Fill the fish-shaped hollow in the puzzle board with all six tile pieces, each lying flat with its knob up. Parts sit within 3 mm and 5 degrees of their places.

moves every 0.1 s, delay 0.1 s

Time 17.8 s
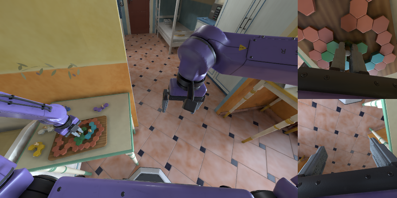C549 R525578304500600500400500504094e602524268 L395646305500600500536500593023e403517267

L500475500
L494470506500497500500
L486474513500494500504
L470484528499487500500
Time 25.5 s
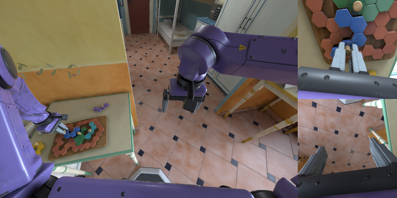C549 R525578304500600500400500504094e602524268 L375642306500600500498500400015e423521286

L500510500
L500508499
L500506500
hold
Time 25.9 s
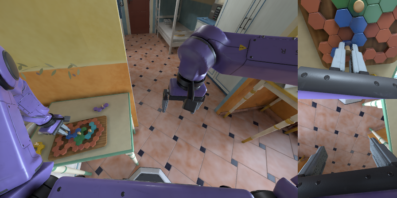C549 R525578304500600500400500504094e602524268 L375646306500600500498500400015e421523287

hold
hold
L501500500500500500514
L501497500500500500508
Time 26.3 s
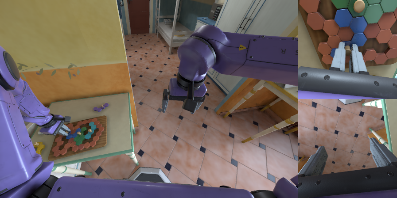C549 R525578304500600500400500504094e601524268 L375646306500600500498500400017e420523287

L500486500
L499474500
L492470501500504500500
L484474503499510500506
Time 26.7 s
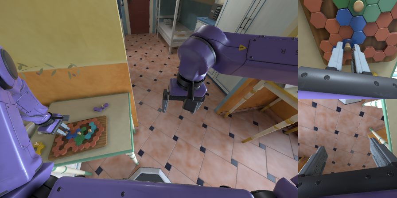C549 R526578304500600500400500504094e602524268 L375642306500600500498500400023e422522286

L466484507499519500500
L450492511499528500510
L438498513500534500500e456517500
L434500514500537500500
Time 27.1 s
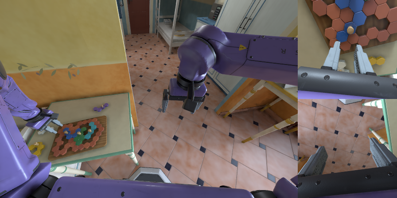C549 R525578304500600500400500504094e601524268 L364636308500600500477500403033e419521284

L433504513500538500500
L435507513500537501500
L445511511500532501500
L457512509501524501504
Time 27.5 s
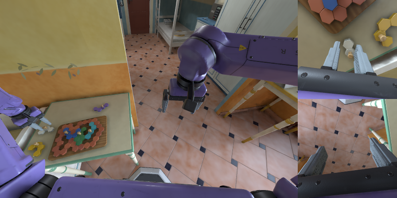C549 R525578304500600501400500504094e602524268 L343638312501600499440500420033e403529283

L474512505501515501500
L487511503
L497507501500503501497
L500504501
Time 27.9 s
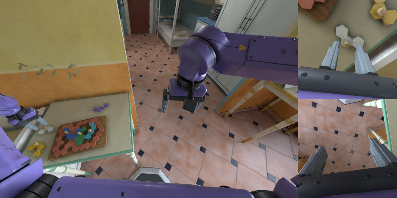C549 R526578304500600500400500504094e602524268 L335642313500600500427500432037e395536282

L500501501500500500500
hold
L500500500
hold
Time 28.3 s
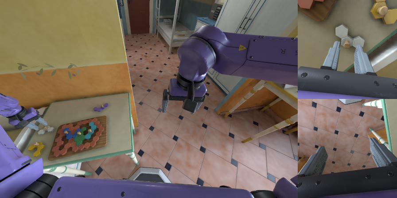C549 R525578304500600500400500504094e602524268 L335642314500600500427500432034e394537282

hold
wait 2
L500510500
L499519501500500500489
L499524501
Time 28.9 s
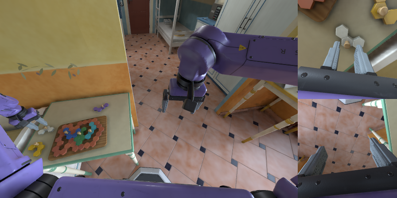C549 R525578304500600500400500504094e602524268 L335642314500600500427500432034e394537282

L499521501
L500513500
hold
hold
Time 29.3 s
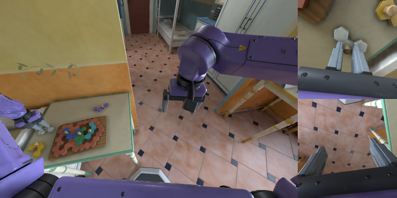C549 R526578304500600500400500504094e602524268 L335649314500600500427500432023e392541283

L500500500500500500477
hold
hold
hold
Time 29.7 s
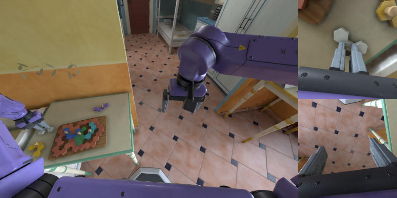C549 R525578304500600500400500504094e602524268 L334650314500600500427500432015e392542284

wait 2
L500487500
L501475499500501500500
L506464497500505500500
L513461494500512500500
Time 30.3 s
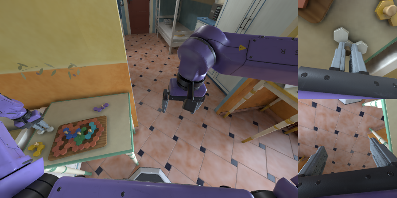C549 R526578304500600500400500504094e602524268 L335647314500600500427500432015e393540283

L525466488500525500500
L535473483500537500500
L543484478499546500500e520463476
L547492476499549500500e518467475
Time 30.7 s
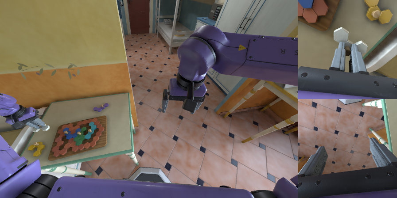C549 R525578304500600500400500504094e601524268 L340636311500600500414500449015e397529278

L548497475499550500500e515471474
L549499476499551499500e512474472
L549500476499551499500
L549500477500551499500e513479474
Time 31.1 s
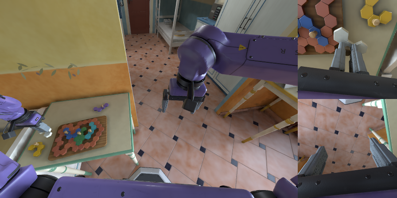C549 R525578304500600500400500504094e601524268 L355634304499600500400499500015e403519270

L548500477500550500500e519481481
L547500478500549500500e524483487
L540503480499541500500e521488493
L531506485499532499500e513493496
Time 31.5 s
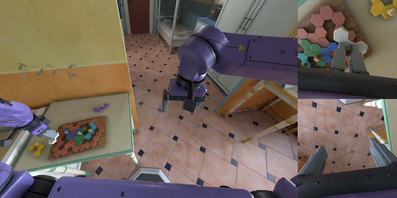C549 R526578304500600500400500504094e602524268 L371634297499600500415499553015e409512263

L518508490499519499500
L508509495
L502507498500503500500
hold
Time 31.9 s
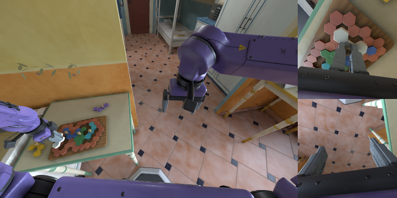C549 R525578304500600500400500504094e601524268 L378636293500600500434500575015e411511262

hold
hold
hold
hold
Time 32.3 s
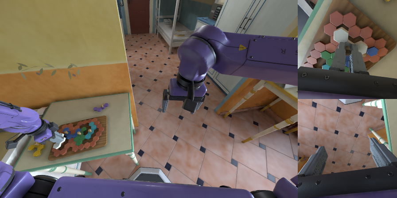C549 R525578304500600500400500504094e601524268 L379637293500600500434500575015e411511263

L500506500
L500513500
L500518500
L499518500
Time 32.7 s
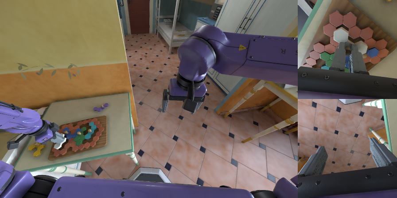C549 R525578304500600500400500504094e601524268 L379639293500600500434500575015e410512264

L499515500
L500512500
L500510500
L500508500
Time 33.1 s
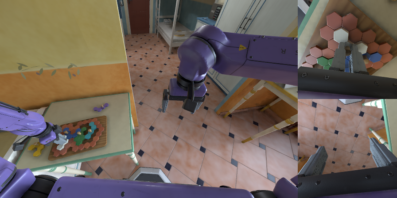C549 R526578304500600500400500504094e602524268 L379644293500600500434500575015e407515266

hold
hold
hold
hold
L501500500500500500514
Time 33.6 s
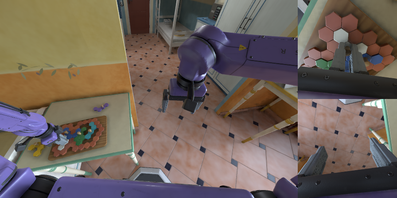C549 R525578304500600500400500504094e602524268 L378646293500600500434500575015e406516268

L501497500500500500508
L501486500
L499474500500500500497
L492470499500496500500
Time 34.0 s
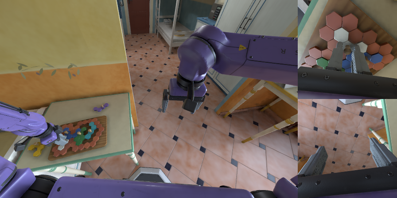C549 R526578304500600500400500504094e602524268 L379644293500600500434500575023e406515267

L483474498500491500506
L467485497500482500500
L451493496500474500504
L440498496500468500500
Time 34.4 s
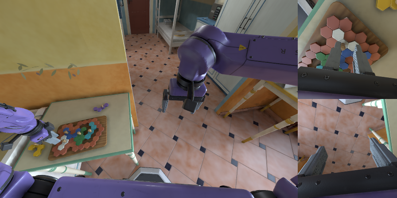C549 R525578304500600500400500504094e601524268 L372637293500600500426500567033e409512263

L435501495500466500500
L434504495500466500500
L437507495500466500500e472526514
L446510495500471500500e475526514
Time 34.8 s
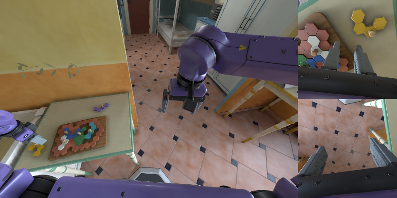C549 R525578304500600500400500504094e602524268 L353637291500600500407500536033e401517265

L458512496500478501500e480523512
L475512498500487501500
L488511499
L497507500
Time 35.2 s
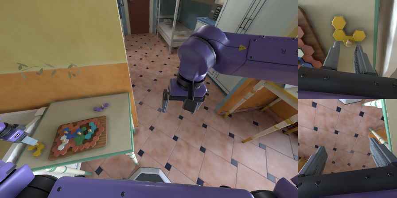C549 R526578304500600500400500504094e602524268 L340641289500600500401500513033e394525268

hold
hold
hold
hold
hold
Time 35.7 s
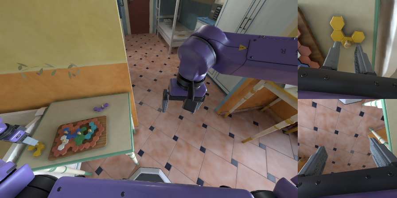C549 R526578304500600500400500504094e602524268 L339642289500600500401500512033e393526269

L500510500
L499519500500500500489
L499524500
L499521500
L500514500
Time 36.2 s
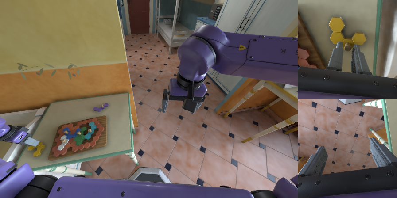C549 R525578304500600500400500504094e601524268 L339646289500600500401500512022e391529269

hold
hold
L500500500500500500478
L500500500
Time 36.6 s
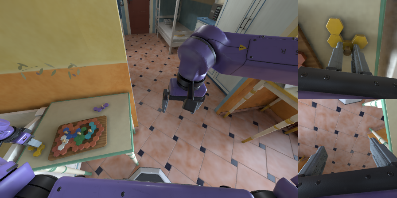C549 R525578304500600500400500504094e602524268 L339650289500600500401500512022e389531270

hold
hold
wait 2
L500487500
L501475501
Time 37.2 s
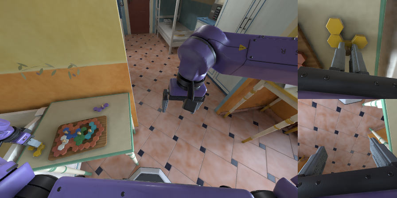C549 R525578304500600500400500504094e602524268 L339650289500600500401500512015e389531270

L507464504
L517461508500502500500
L534466516500504500500
L549474523500506500500
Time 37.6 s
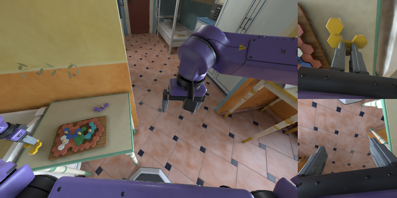C549 R526578304500600500400500504094e602524268 L342640291500600500401500513015e394525269

L560484528500507500500
L565492530500507499500
L566497531500507499500
L566500531500507499500e538490514
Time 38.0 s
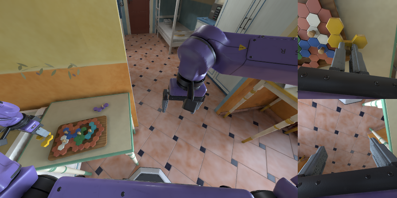C549 R525578304500600500400500504094e601524268 L359634300499600500402499520015e406517270

L566501531500508499500
L566501531500508499500
L567500531500508499500
L565500530500507500500
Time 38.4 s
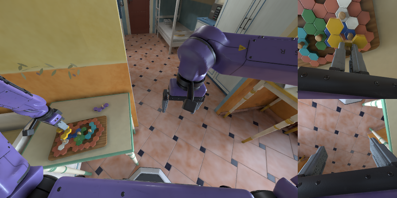C549 R525578304500600500400500504094e602524268 L380635310500600500404500528015e418514275

L555503525500506500500
L542506519500505500500
L525508512
L512509506500502499500
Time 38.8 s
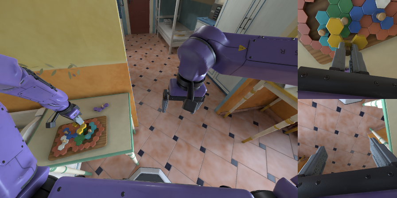C549 R525579304500600500400500504094e601524268 L396635318499600500406499534015e428514278

hold
hold
hold
hold
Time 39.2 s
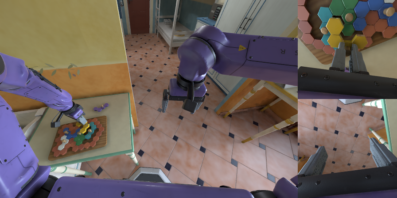C549 R526578304500600500400500504094e602524268 L398637319500600500406500535015e429515280

L500507500
L500514500
L500519500
L500518500
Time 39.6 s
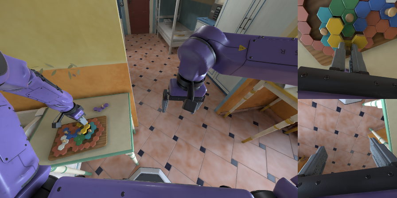C549 R525578304500600500400500504094e601524268 L398640319500600500406500535015e428516281

L500515500
L500512499
L500510499
L500508500
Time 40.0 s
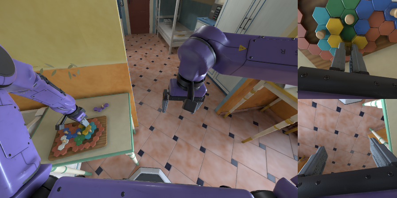C549 R525578304500600500400500504094e602524268 L398645319500600500407500536015e426519284

L500505500
hold
hold
hold
L500500500500500500515
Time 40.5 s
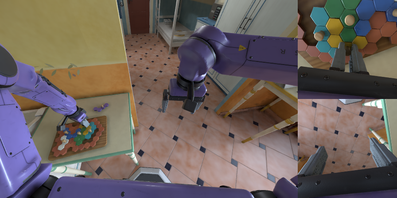C549 R525578304500600500400500504094e602524268 L398647319500600500406500535015e425520285

L500497500500500500508
L500486500
L501475501500499500500
L503470507500496500500
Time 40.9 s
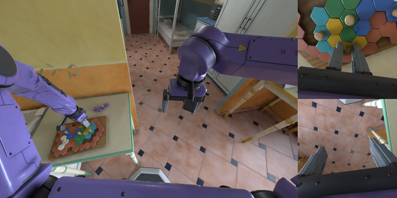C549 R526578304500600500400500504094e602524268 L398646319500600500407500535023e425519284

L506474515500492500506e521493495
L511484532500486500500
L516492547500480500505
L520498559500475500500
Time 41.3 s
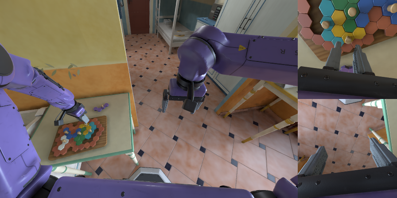C549 R525578304500600501400500504094e601524268 L400637323500600500404500529029e431516282

L522501563500473500500
L523504563500472500500
L523508561501473500500
L520511552501477499500
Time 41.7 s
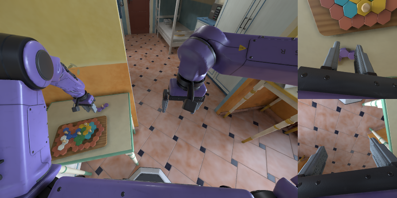C549 R525578304500600500400500504094e601524268 L406637342499600499400499501034e439524291

L515513540501482499500
L508512524
L503511511501494500500
L501507503
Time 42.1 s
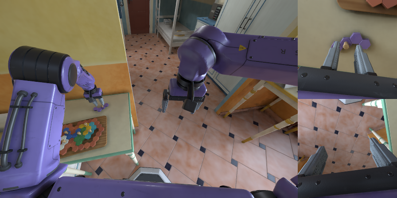C549 R525578304500600500400500504094e602524268 L411641356500600499402500479034e441533298

hold
L500501500
hold
hold
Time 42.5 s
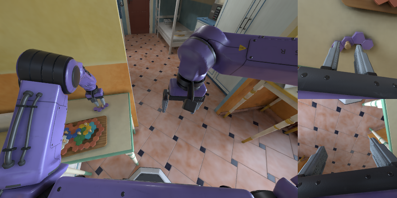C549 R525578304500600500400500504094e601524268 L411642357500600500403500477034e441535299

L499510501
L498518502500500500489e500513508
L499524501
L499521501
L500513500
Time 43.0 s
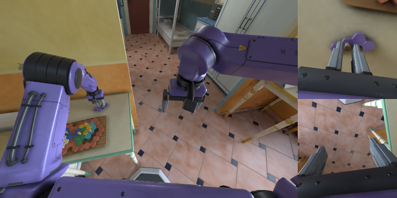C549 R525578304500600500400500504094e602524268 L411647358500600500403500477023e441538301

L500506500
hold
L500501500500500500477
hold
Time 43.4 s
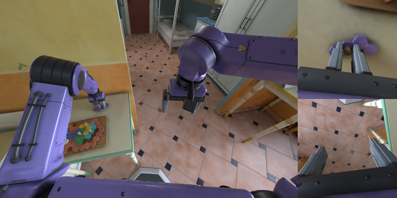C549 R525579304500600500400500504094e602524268 L411650358500600500403500477023e441540302

hold
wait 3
L500488500
L500475498
L500464492500498500500
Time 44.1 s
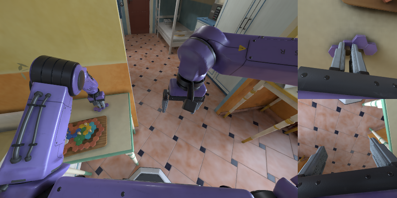C549 R525579304500600500400500504094e602524268 L411649358500600500403500477015e441540302

L501461482500496500500
L502466463500491500500
L503473447500487500500
L504483435499483500500e519464466
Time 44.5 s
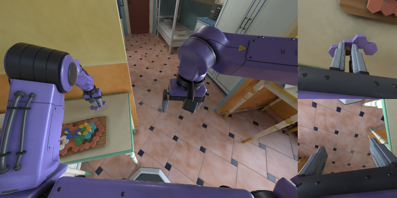C549 R525579304500600500400500504094e601524268 L411638351500600501404500472015e443531296

L504491430499482500500e518469466
L504497428499481500500e516474468
L504500428499481500500e512476468
L504500427499481500500e510478468
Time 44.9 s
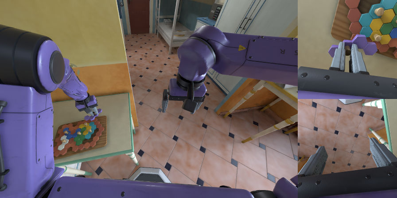C549 R525578304500600500400500504094e601524268 L413634330500600501411500454015e448520285

L504501429499482500500e507480469
L503503440499485500500e504485475
L503506454499488500500e500490484
L501508472e497496494
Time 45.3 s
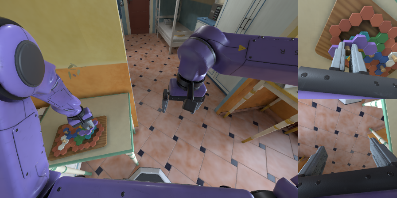C549 R525578304500600500400500504094e601524268 L414635309500600500422500438015e451513276

L501509486e496500501
Le497501503
L500504499500499500500
hold
